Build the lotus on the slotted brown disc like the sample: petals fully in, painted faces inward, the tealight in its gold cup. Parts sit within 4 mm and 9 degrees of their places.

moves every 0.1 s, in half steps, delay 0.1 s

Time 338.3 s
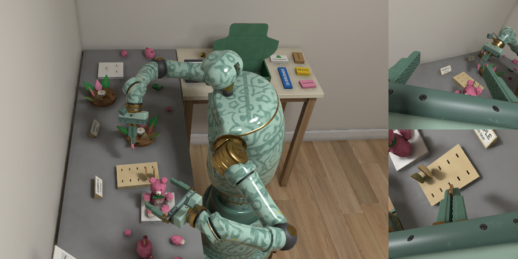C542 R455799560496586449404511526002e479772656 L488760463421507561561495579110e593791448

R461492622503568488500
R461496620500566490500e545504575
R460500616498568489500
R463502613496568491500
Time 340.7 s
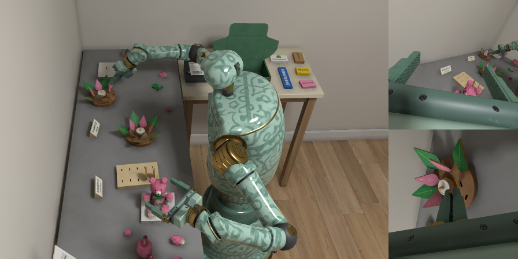C542 R417815666437576485554557561002e520782696 L488760463421507561561495579110e593791448

R497510505500498500500
R492522510500496502500
R487524513
R489514514
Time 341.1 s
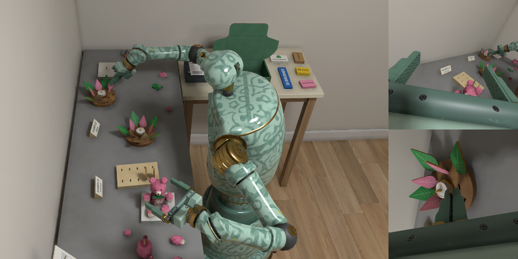C542 R415818668437576484553558562002e520784696 L488760463421507561561495579110e593791448

R494508511
R498506510
R498504510
R500504510504500499500
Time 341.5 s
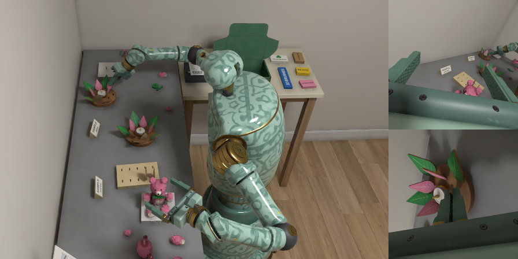C542 R414819669437576483553558562002e519784695 L489760463421507561561495579110e593791448

R500504502519506496500
R500504492534512495500
R499504485544516495500
R498506481542512495500
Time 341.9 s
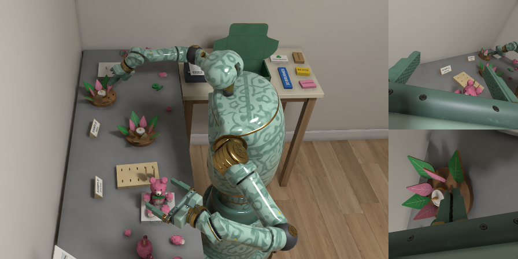C542 R414819669438578503558543569002e516783694 L489760463421507561561495579110e593791448

R497504485528508496500
R500498492
R500496498502500500500
hold
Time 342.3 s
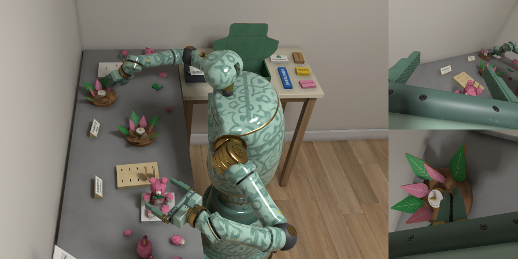C542 R414820667439578515561533572002e512783691 L488760463421507561561495579110e593791448

hold
hold
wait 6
R500502498501502504500
R500504498505502507500
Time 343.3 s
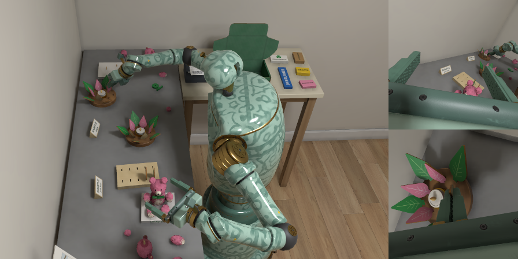C542 R413820667439578516561533572002e512784691 L488760463421507561561495579110e593791448

R498506502503494505500
R493504505502480502500
R488502510500466500500
R485502511500458498500
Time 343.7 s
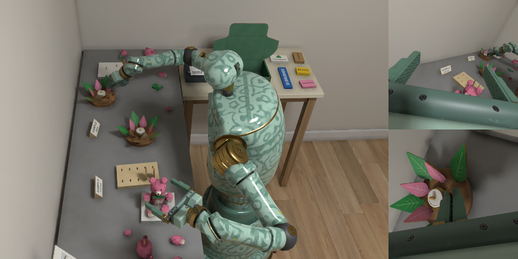C542 R413821667436576513556534576002e513784692 L488760463421507561561495579110e593791448

R485502511500450498500
R484502509502446498500
R480502508502442500500
R478504507502440500500
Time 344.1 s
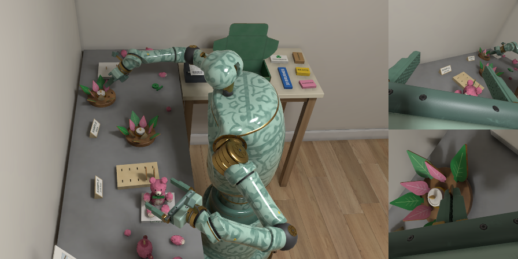C542 R409821669436576488524534591002e514783693 L489760463421507561561495579110e593791448

R478504505502442500500
R479504502500444500500
R480504500500448500500
R480504496502452502500
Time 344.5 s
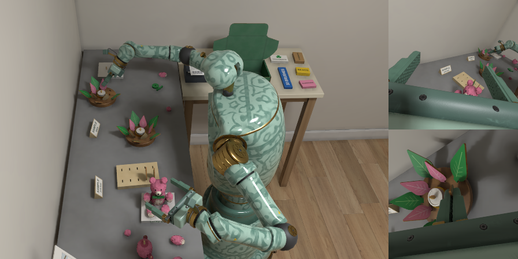C542 R404821670446576463485535593002e505782687 L489760463421507561561495579110e593791448

R485504495502460502500
R489506495500472500500
R497508497500490500500
R502510498502504500500
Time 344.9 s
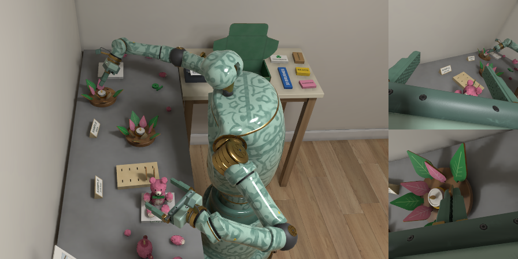C542 R402821669457576451463534586002e497779681 L489760463421507561561495579110e593791448

R502510498502508500500
R502506500
hold
hold
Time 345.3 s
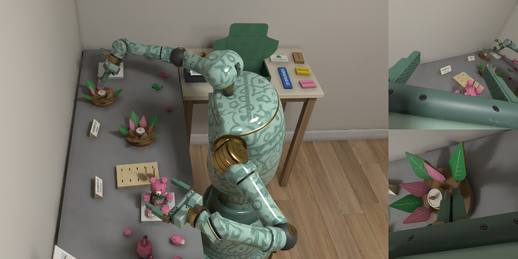C542 R402821669454576453466534588002e499780683 L489760463421507561561495579110e593791448

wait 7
R500500500500500500500
hold
hold
hold
R500500500500500500516
hold
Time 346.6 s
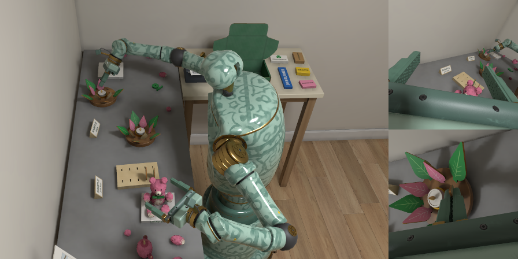C542 R402821669454576453466534588006e499780683 L488760463421507561561495579110e593791448

R502498500
R506482510
R510462521500502498500
R515442526
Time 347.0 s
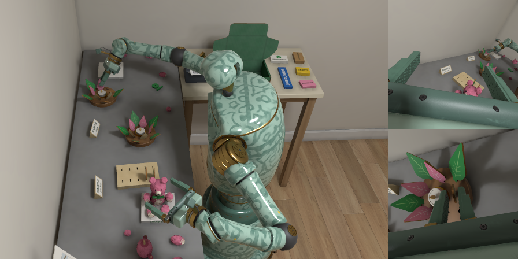C542 R402819670454576453466534588018e499780683 L488760463421507561561495579110e593791448

R520430523500500500500
R532442485504492501500
R545466434506484501500
R553488397510478502500
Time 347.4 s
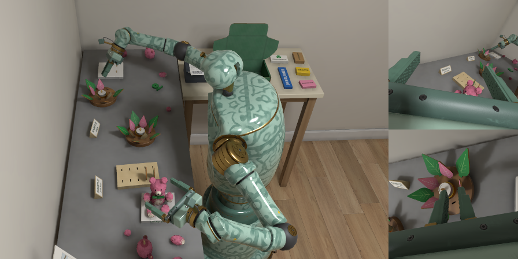C542 R409807668456577453462531587018e505775689 L488760463421507561561495579110e593791448

R556496383510472502500
R556500377510468502500
R555502379510466502500
R556502377511464505500
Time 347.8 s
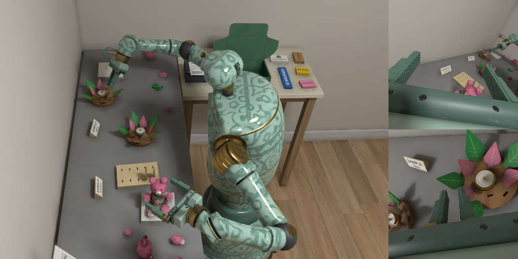C542 R421806643465580451444524579018e509776692 L488760463421507561561495579110e593791448

R558502378511462505500
R556500377509460504500
R556500377509458504500
R556500377507456506500
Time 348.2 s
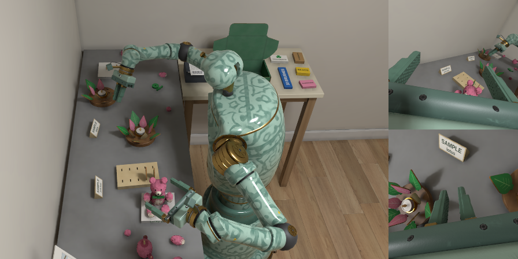C542 R433807618476583449423515562018e504777688 L488760463421507561561495579110e593791448

R557500380507456506500
R557500381505456505500
R557500381505456505500
R555498381503458507500
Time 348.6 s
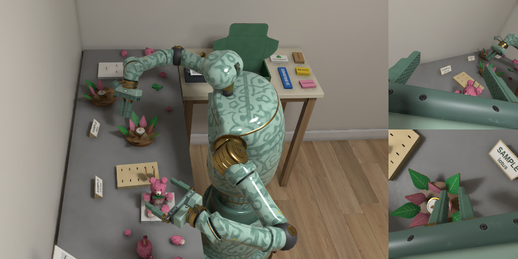C542 R445807593488585448407509536018e494778678 L488760463421507561561495579110e593791448

R555498379501458506500
R555500379501460506500
R557498380499462506500
R556498383499466504500
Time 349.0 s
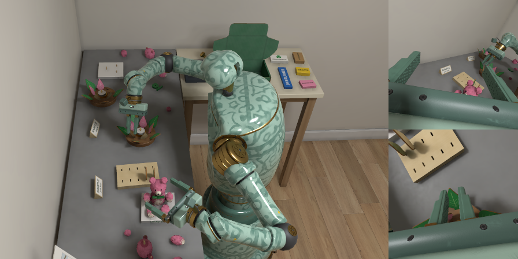C542 R455807571499585447401505510018e485778667 L488760463421507561561495579110e593791448

R554498383497468503500
R552498385497472505500
R551500388497476503500
R542498411497482503500
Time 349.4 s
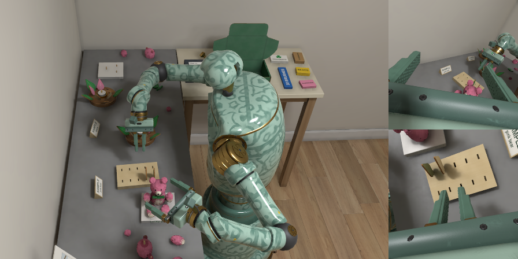C542 R468807544509585447401501486018e475778642 L488760463421507561561495579110e593791448

R528498437498490502500
R514498466498496502500
hold
hold
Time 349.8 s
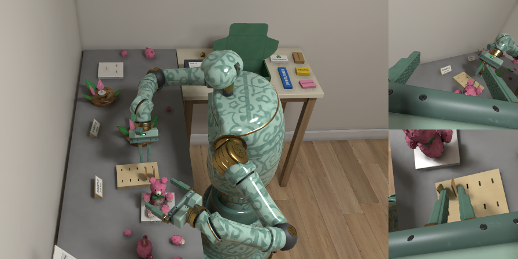C542 R472807535511584447402500481018e474777634 L488760463421507561561495579110e593791448

hold
R504520493
R505542485
R506548483500498500500
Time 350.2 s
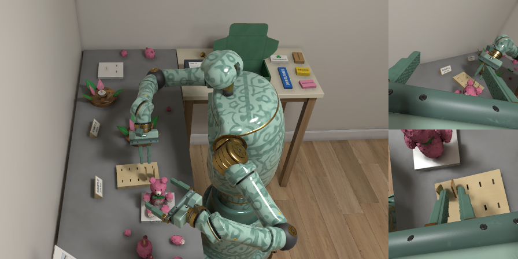C542 R472811533510584447402500481018e474780633 L488760463421507561561495579110e593791448

R505540487
R504530491
R501520494
R500510498
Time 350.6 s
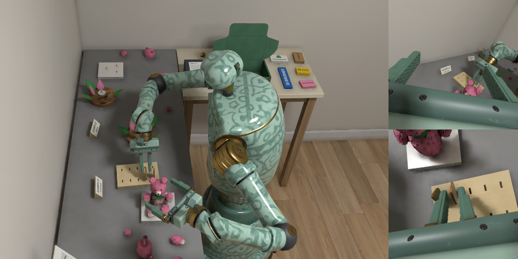C542 R473818531511584447402500480018e475784632 L488760463421507561561495579110e593791448

hold
hold
R500498500500500500482
hold
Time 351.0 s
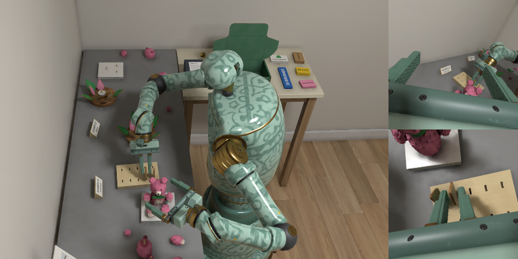C542 R473818531511584447402500480002e475784632 L488760463421507561561495579110e593791448

hold
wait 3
R502472500e498492498
R499442504498502500500
R493428523500506498500
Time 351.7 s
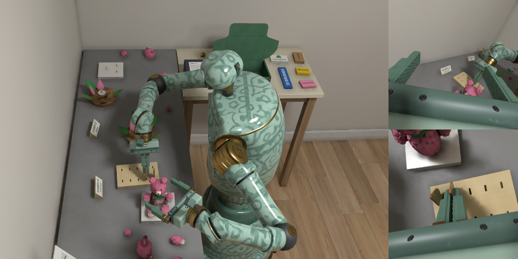C542 R473815531511584447402500480002e475782632 L488760463421507561561495579110e593791448

R483432549501512496500
R469440585499522494500
R461452610500532492500
R456462624500540490500
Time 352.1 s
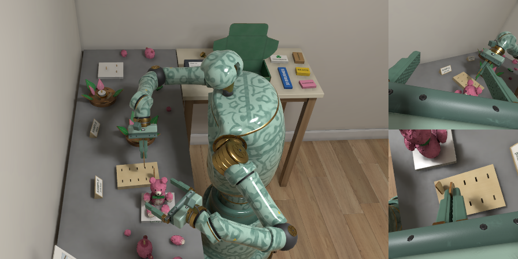C542 R468801544507583445400503492002e476776646 L488760463421507561561495579110e593791448

R456468627499544485500
R453476629499548485500
R453484631497552485500
R453492629495552485500
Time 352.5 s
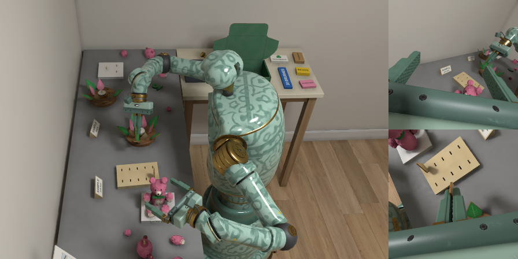C542 R458795570496583444404513525002e485775668 L488760463421507561561495579110e593791448

R453496631494554482500
R450498632492556482500
R450500632490558481500
R453500631485558482500
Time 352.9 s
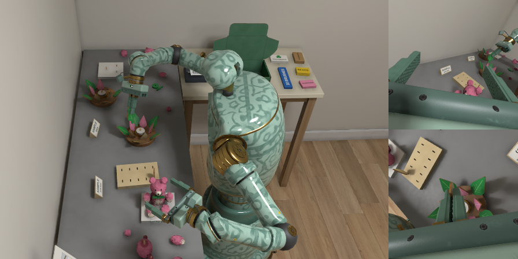C542 R448794597484580443423526558002e500775685 L488760463421507561561495579110e593791448

R453500631485558482500
R453498631483558482500
R453500629481554484500
R453504631481552484500
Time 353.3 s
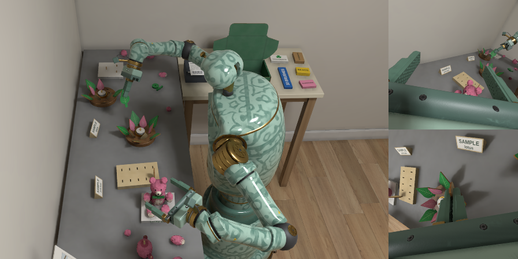C542 R437794625471577443458543580002e513775694 L488760463421507561561495579110e593791448

R453510631479550483500
R453518629479548485500
R454528627479546485500
R454540625480542487500
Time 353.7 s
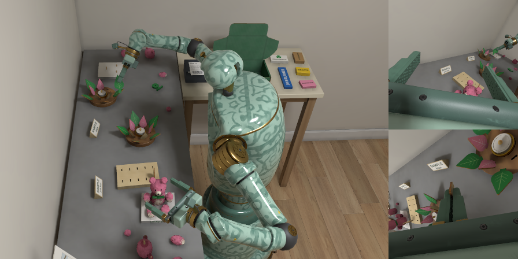C542 R427797652459572443493559580002e519776697 L488760463421507561561495579110e593791448

R455548619480536489500
R460554606484530490500
R465558584487524493500
R474556543493514496500
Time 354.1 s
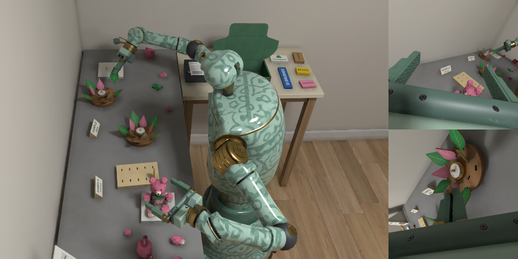C542 R418807676451568445517569570002e516779695 L488760463421507561561495579110e593791448

R483550502
R492530488
R497510493
hold
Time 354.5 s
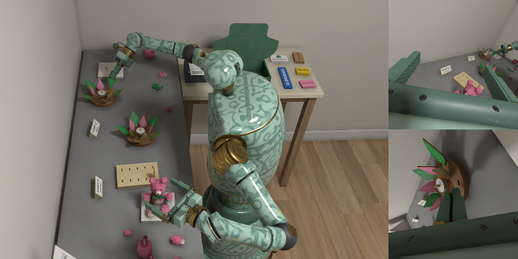C542 R415815678450567445520571568002e514781693 L488760463421507561561495579110e593791448

hold
hold
hold
R500498498
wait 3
R490506500500502500500
R479514502
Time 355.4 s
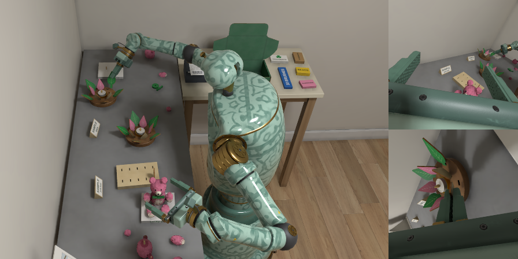C542 R415815678450567445520571568002e513782693 L488760463421507561561495579110e593791448

R479516504500502502500
R485510505
R490506508
R492506507
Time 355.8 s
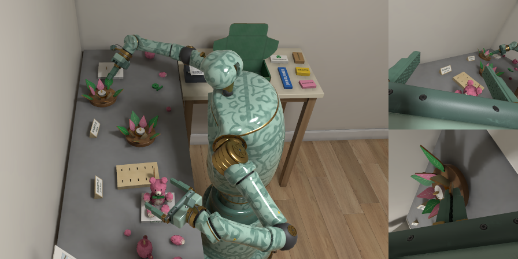C542 R411818679449566446520571567002e509783690 L488760463421507561561495579110e593791448

R493506505
R495504505502502500500
R500506502506510510500
R507506497508520518500
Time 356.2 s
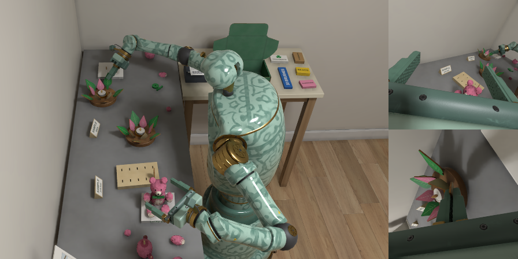C542 R410819680449566446520571567002e508783689 L489760463421507561561495579110e593791448

R514504493507526524500
R517504489507524522500
R512502490505514513500
R508500493503504505500
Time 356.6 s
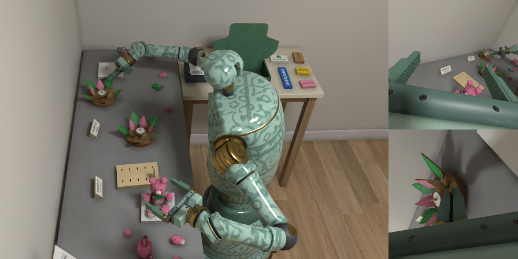C542 R412820679431559459521571567002e522786696 L489760463421507561561495579110e593791448

hold
hold
hold
hold
hold
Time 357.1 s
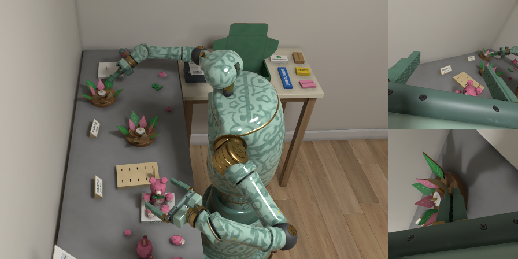C542 R413820678429558461521571568002e525786697 L488760463421507561561495579110e593791448

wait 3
R500502498500500500500
R499504496500500502500
R494504499500492502500
R487502503500482500500
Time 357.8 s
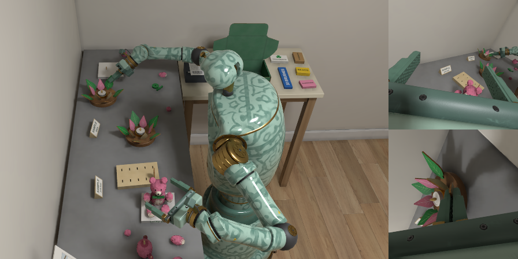C542 R412821677429558459519571568002e524787696 L489760463421507561561495579110e593791448

R480500508500472500500
R476502507500468500500
R479502504498468500500
R484502500500476500500
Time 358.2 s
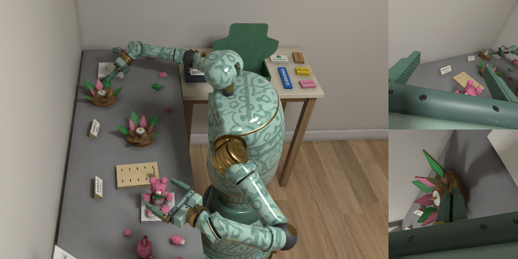C542 R408821679440557445504571570002e511787690 L488760463421507561561495579110e593791448

R493504496502492500500
R503504495502506500500
R507504495500508500500
hold
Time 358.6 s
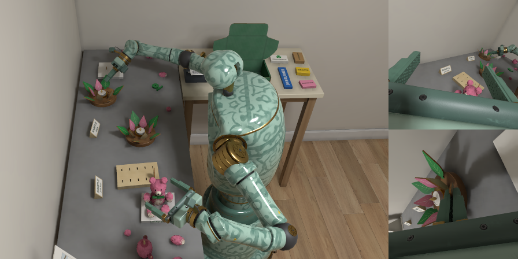C542 R407821678439557444503571570002e511787689 L489760463421507561561495579110e593791448

hold
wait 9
R500500500500500500500
hold
hold
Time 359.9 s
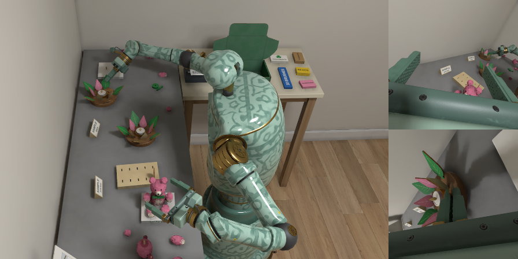C542 R407821678439557444503571570002e511787689 L488760463421507561561495579110e593791448

hold
hold
R500498500500500500516
hold
hold
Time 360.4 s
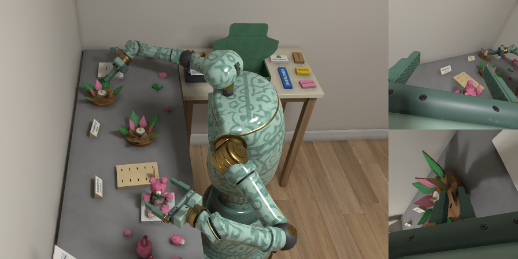C542 R407821678440557444503571570018e511787689 L488760463421507561561495579110e593791448

hold
R506492510
R517476526500500498500
R528458539500498498500
R538442543502498500500
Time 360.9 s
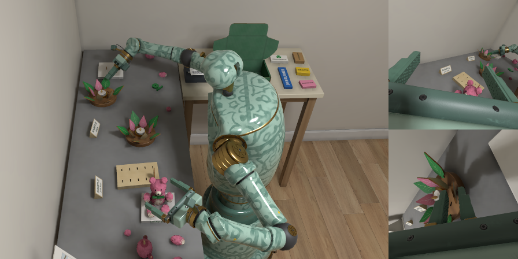C542 R410816683440558444503571570018e512784692 L488760463421507561561495579110e593791448

R543440508505492503500
R549448447513484505500
R551460399519476506500
R551466378523470507500
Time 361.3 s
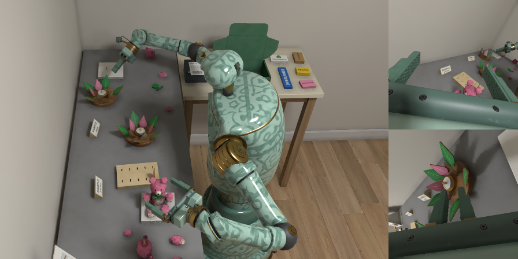C542 R420806675444561444494565576018e523780698 L488760463421507561561495579110e593791448

R553472372525464508500
R553480372525460510500
R555486373524458511500
R555492371524456511500
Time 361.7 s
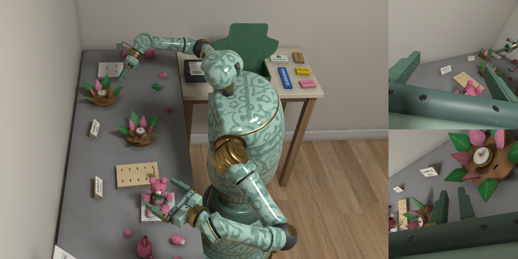C542 R431801649455568442468549581018e525777699 L488760463421507561561495579110e593791448

R555496371524454511500
R553500370522450511500
R555500371522448513500
R555500373520446513500
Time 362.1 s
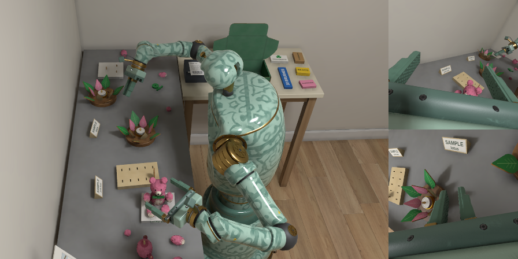C542 R443801622469575441437531572018e517779696 L488760463421507561561495579110e593791448

R555500373518446512500
R553500370515444514500
R555500371513446513500
R555500371512446513500
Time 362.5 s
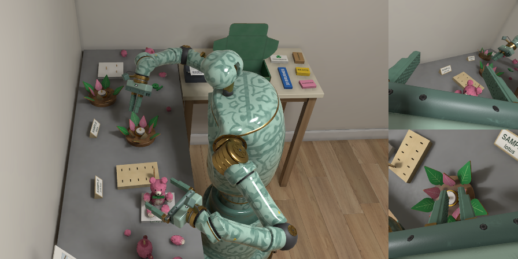C542 R454801595485580442412516544018e501781685 L488760463421507561561495579110e593791448

R555502371510448512500
R555504373506450511500
R555508373504452509500
R552510374502456509500
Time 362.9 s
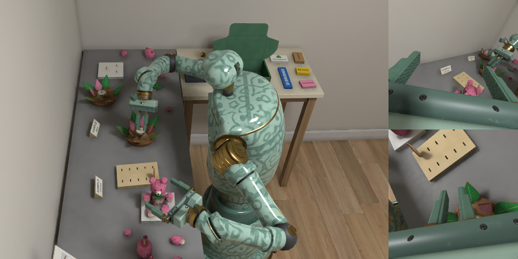C542 R465802571497582443401507514018e489781671 L488760463421507561561495579110e593791448

R552512374502460509500
R551514378501466506500
R544514395499474506500
R532510421497482503500
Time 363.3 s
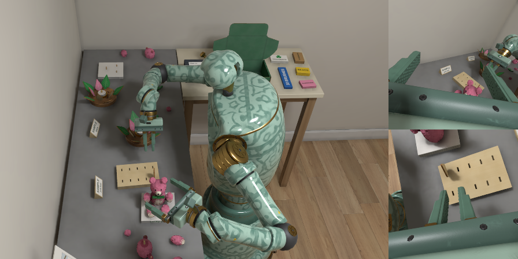C542 R477806543509584446401501484018e476780643 L488760463421507561561495579110e593791448

R519506453498490502500
R506502481
R501500496
hold
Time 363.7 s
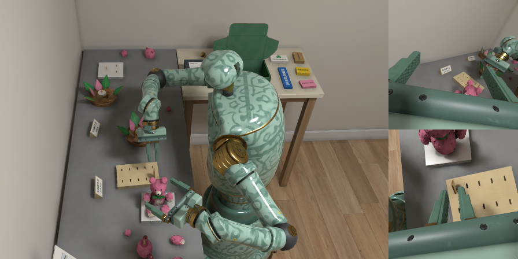C542 R479807537511583446402500480018e475780637 L488760463421507561561495579110e593791448

hold
hold
hold
R500500502
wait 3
Re499488506
Re494462511
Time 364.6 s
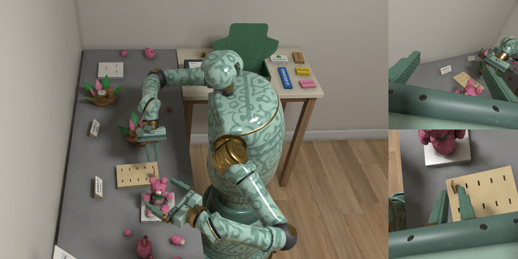C542 R479807537511583446402500480018e475780638 L488760463421507561561495579110e593791448

Re491440514
R502498500e493430513
R502496500e496428509
Re499438506
